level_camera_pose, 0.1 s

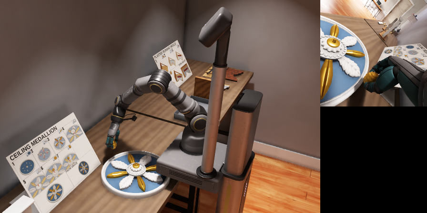R -196 1037 1470, 0 100 1, -45 0 -89, 26, tips 13 20 104, 17 57 105, 3 59 105. Base. Camera 1146, 2 48 88, 100 -4 0
R451759617500600501455500411026t500500500i500500500m500500500 B500500500

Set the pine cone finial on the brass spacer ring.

R451759618500600501455500411011t501516496i500490498m501494498 B498500500
